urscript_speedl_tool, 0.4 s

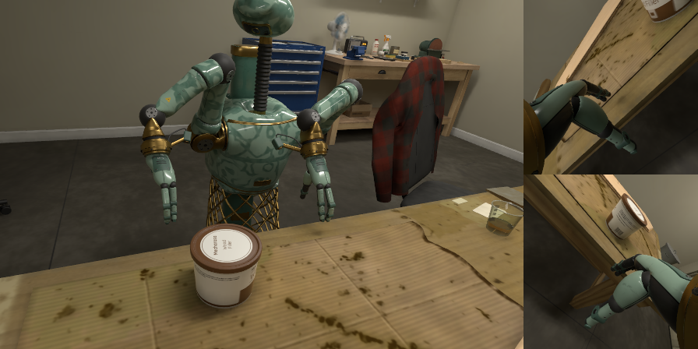R -175 401 619, 0 100 0, 38 0 -93, 81, tips 13 -10 103, 18 89 104, 3 90 105. L 155 392 651, 0 100 0, -38 0 92, 81, tips 13 10 103, 18 -89 104, 3 -89 105. Camera 433, 4 44 90, 100 -9 0

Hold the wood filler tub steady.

speedl(in_tool([0.000, 0.019, -0.015, -0.10, 0.04, -0.07]), a=5) # right
rq_move(44) # right
set_thumb([0.000, 0.030, 0.002]) # right
set_index([0.000, -0.030, 0.003]) # right
set_middle([0.000, -0.030, 0.000]) # right
speedl(in_tool([0.017, -0.015, -0.006, 0.03, 0.19, -0.04]), a=5) # left
rq_move(0) # left
set_thumb([0.000, 0.000, 0.000]) # left
set_index([0.000, 0.000, 0.000]) # left
set_middle([0.000, 0.000, 0.000]) # left
